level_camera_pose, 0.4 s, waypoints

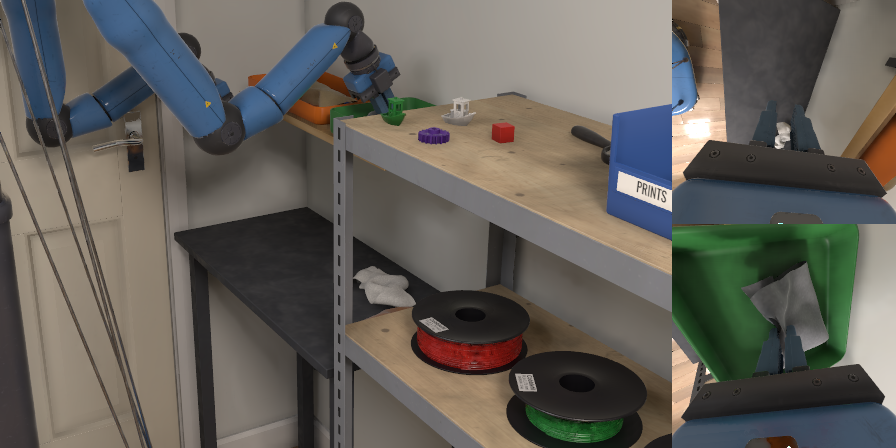R 109 491 1863, 42 87 25, 76 -48 44, 10. L -247 597 2098, 36 91 22, 78 -42 46, 23. Base. Camera 899, 0 36 93, 100 0 0
R527623716542587525576452544010 L438649775536591522578458546023 B500500500

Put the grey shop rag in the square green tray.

R526625715540589523577454545008
